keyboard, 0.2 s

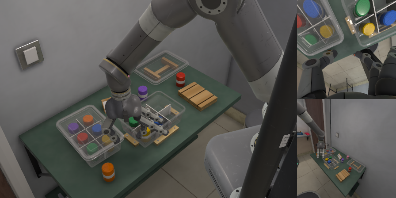R -86 814 721, 5 100 -5, 98 -4 21, 55, tips 0 -40 176, 30 124 157, 0 38 178, -30 124 157. Base. Camera 930, -1 67 74, 100 2 0

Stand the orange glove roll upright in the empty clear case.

> a28 f2 s35 q4 x1
